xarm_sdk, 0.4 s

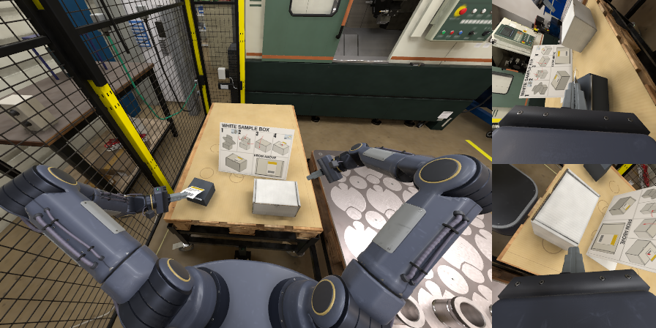R 537 -250 342, 5 63 -78, 79 45 42, 0. L 425 326 287, 50 -81 -31, -41 10 -91, 0. Base. Head 5 48. Camera 51 7 952, 66 6 -75, 9 -100 0
right.set_servo_cartesian([537.2, -250.1, 341.7, 151.7, -28.0, 134.1])
right.set_gripper_position(0)
left.set_servo_cartesian([424.5, 325.6, 286.9, -109.0, -16.2, -143.1])
left.set_gripper_position(3)
base.move(0.0, 0.0, 0.0)
head.move(4.9, 48.1)

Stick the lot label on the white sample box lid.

right.set_servo_cartesian([537.2, -250.2, 341.5, 151.7, -28.0, 134.1])
right.set_gripper_position(23)
left.set_servo_cartesian([442.0, 231.8, 312.3, -107.6, -15.1, -142.1])
left.set_gripper_position(8)
base.move(0.2, -0.1, 0.0)
